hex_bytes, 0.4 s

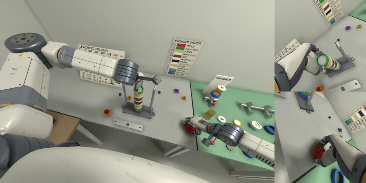R 338 635 208, 0 100 0, -43 0 90, 57, tips 15 11 124, 24 85 126, 7 81 126, -10 41 66, -21 40 59. L 5 404 345, 0 100 1, -25 1 -97, 48, tips 15 -16 124, 24 -79 125, 6 -79 125, -10 -43 56, -22 -42 51. Base. Head 15 51. Camera 655, 0 78 63, 100 0 0

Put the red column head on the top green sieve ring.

80080080080080080073E8017E780080079A8008008087F5800800800800800800800800800800800800A77800800800800800800800800800800800800800800800800800800800800
